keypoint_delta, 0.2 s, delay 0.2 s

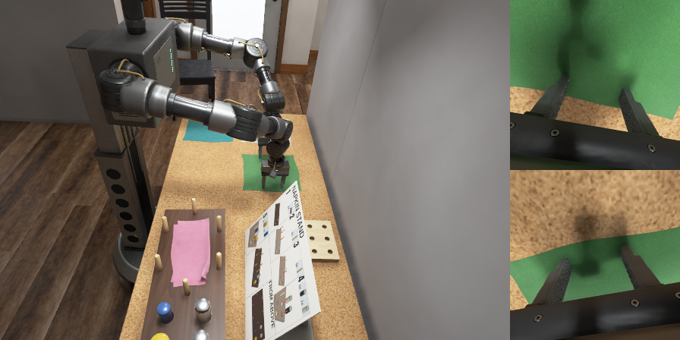R 134 921 983, 0 100 0, -100 0 -6, 68. L 122 921 1188, 1 100 0, -100 1 -6, 68. Base. Camera 934, 4 65 76, 100 -6 0

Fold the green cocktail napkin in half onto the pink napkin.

R499504500496500500505500500 L500503500 B500500500
